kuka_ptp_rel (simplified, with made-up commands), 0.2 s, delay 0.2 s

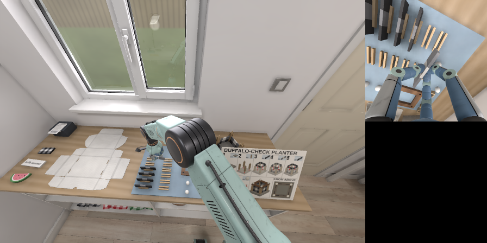R joints -40 54 71 -6 49 51, 459 407 91, 1 1 -100, 99 -12 1, 0, tips 0 -11 145, 4 5 145, -6 5 144. Torso joints 284. Base. Camera 54 215 790, 73 5 -69, 6 -100 0

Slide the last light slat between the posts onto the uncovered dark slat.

PTP_REL {A1 3.80, A2 -3.49, A3 4.54, A4 0.00, A5 -1.45, A6 2.49}
GRIP(48.7)
